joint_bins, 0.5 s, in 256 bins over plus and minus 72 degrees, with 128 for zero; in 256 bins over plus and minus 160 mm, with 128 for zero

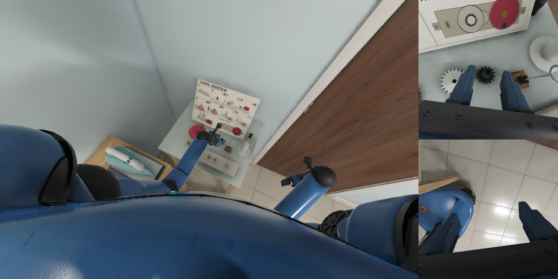R joints 38 -14 128 0 -107 134, 299 -385 171, 9 -7 -99, 14 -99 8, 94. L joints -18 5 81 18 -52 149, 547 6 68, 46 -41 -79, -66 -75 0, 42. Torso joints 778. Base. Head 9 62. Camera 93 11 905, 46 8 -88, 16 -99 0

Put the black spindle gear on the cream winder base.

128 128 128 128 128 128 255 126 134 112 130 138 124 114 128 128 128 128 128 128
